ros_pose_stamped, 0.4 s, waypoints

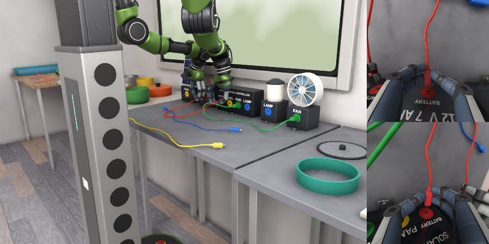R 483 115 50, -2 46 -89, -22 86 45, 6, tips 0 -11 144, 12 13 146, -12 11 146. L 482 241 51, -2 -9 -100, 10 99 -9, 5, tips 0 11 144, 12 -11 146, -12 -11 146. Base. Camera -437 -927 371, 55 78 -28, 81 -59 -5
right_pose: {position: {x: 0.4828, y: 0.1148, z: 0.0503}, orientation: {x: -0.110, y: 0.966, z: 0.236, w: 0.015}}
right_gripper: {position: 0.0056}
right_thumb: {thumb_x: 0.0000, thumb_y: -0.0106, thumb_z: 0.1439}
right_index: {index_x: 0.0115, index_y: 0.0129, index_z: 0.1460}
right_middle: {middle_x: -0.0115, middle_y: 0.0114, middle_z: 0.1464}
left_pose: {position: {x: 0.4815, y: 0.2413, z: 0.0510}, orientation: {x: -0.051, y: -0.998, z: 0.043, w: 0.009}}
left_gripper: {position: 0.0052}
left_thumb: {thumb_x: 0.0000, thumb_y: 0.0114, thumb_z: 0.1438}
left_index: {index_x: 0.0115, index_y: -0.0105, index_z: 0.1462}
left_middle: {middle_x: -0.0115, middle_y: -0.0114, middle_z: 0.1462}
base: {forward: 0.0000, left: 0.0000, turn_left: 0.000}

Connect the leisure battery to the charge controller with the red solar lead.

right_pose: {position: {x: 0.4907, y: 0.1154, z: 0.0509}, orientation: {x: -0.100, y: 0.967, z: 0.233, w: 0.014}}
right_gripper: {position: 0.0000}
right_thumb: {thumb_x: 0.0000, thumb_y: 0.0177, thumb_z: 0.1267}
right_index: {index_x: 0.0115, index_y: -0.0106, index_z: 0.1345}
right_middle: {middle_x: -0.0115, middle_y: -0.0128, middle_z: 0.1340}
left_pose: {position: {x: 0.4902, y: 0.2427, z: 0.0522}, orientation: {x: -0.064, y: -0.997, z: 0.043, w: 0.004}}
left_gripper: {position: 0.0000}
left_thumb: {thumb_x: 0.0000, thumb_y: -0.0171, thumb_z: 0.1270}
left_index: {index_x: 0.0115, index_y: 0.0142, index_z: 0.1333}
left_middle: {middle_x: -0.0115, middle_y: 0.0121, middle_z: 0.1342}
base: {forward: -0.0001, left: 0.0000, turn_left: 0.000}
